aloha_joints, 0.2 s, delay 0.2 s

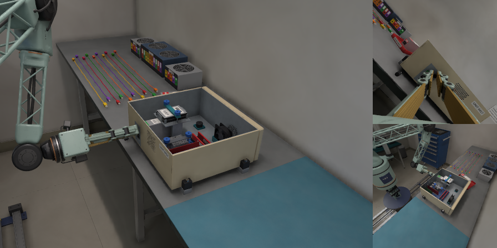R joints -57 73 138 -119 106 -15, 603 360 892, 100 0 -1, 0 -75 67, 12. Torso joints 149. Base. Camera 282 -554 1512, 44 73 -52, 87 -49 5
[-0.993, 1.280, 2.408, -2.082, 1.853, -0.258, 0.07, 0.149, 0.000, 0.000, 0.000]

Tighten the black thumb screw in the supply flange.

[-0.992, 1.279, 2.410, -2.081, 1.852, 0.400, 0.04, 0.149, 0.000, 0.000, 0.000]
